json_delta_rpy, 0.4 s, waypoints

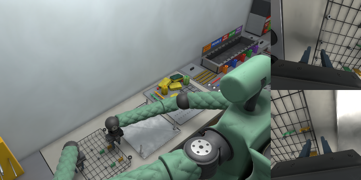R 672 315 862, -1 0 -100, 1 -100 0, 34. L 669 591 862, 0 0 -100, 1 -100 0, 34. Base. Camera -216 740 2171, 62 -43 -66, -61 -79 -6

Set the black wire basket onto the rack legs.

{"right": {"position": {"x": -0.3, "y": 0.1, "z": -20.2}, "rotation": {"roll": -0.1, "pitch": -0.4, "yaw": 0.0}}, "left": {"position": {"x": -0.9, "y": 0.2, "z": -21.1}, "rotation": {"roll": -0.3, "pitch": -0.1, "yaw": 0.2}}}
